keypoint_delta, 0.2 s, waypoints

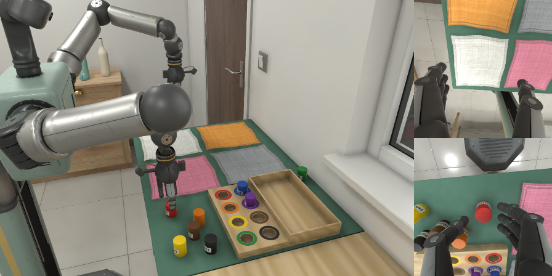R -136 651 833, 0 100 0, -27 0 96, 54, tips 0 -36 145, 23 34 147, 0 35 147, -23 35 146. L -143 494 1333, 0 100 0, 27 0 -96, 126, tips 0 76 145, 23 -74 147, 0 -74 147, -23 -74 147. Base. Camera 721, -1 46 89, 100 2 0

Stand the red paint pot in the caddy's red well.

R500512500501499497498499505i500500500m500501500r500500500 L500500500500500500500500500 B500500500
